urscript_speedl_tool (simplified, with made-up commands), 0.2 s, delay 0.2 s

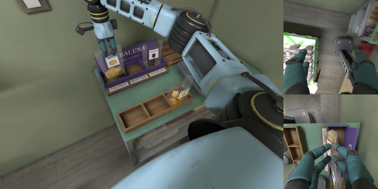R -139 351 468, 0 100 -2, -45 2 89, 0, tips 18 -6 132, 19 10 134, -19 10 134, -19 -6 134. L -420 201 -38, 0 100 0, 81 0 59, 112, tips 19 66 131, 19 -66 131, -19 -66 131, -19 66 131. Base. Head -36 54. Camera 1421, 0 82 58, 100 0 0

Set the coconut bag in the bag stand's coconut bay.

right: speedl(in_tool([-0.001, 0.005, -0.001, 0.00, 0.00, 0.00]), a=5)
right: rq_move(255)
right: set_thumb([0.000, 0.000, 0.000])
right: set_index([0.000, 0.000, 0.000])
right: set_middle([0.000, 0.000, 0.000])
right: set_ring([0.000, 0.000, 0.000])
left: speedl(in_tool([0.000, 0.000, 0.000, 0.00, 0.00, 0.00]), a=5)
left: rq_move(0)
left: set_thumb([0.000, 0.000, 0.000])
left: set_index([0.000, 0.000, 0.000])
left: set_middle([0.000, 0.000, 0.000])
left: set_ring([0.000, 0.000, 0.000])
set_base([0.000, 0.000, 0.00])
set_head([0.00, 0.00])
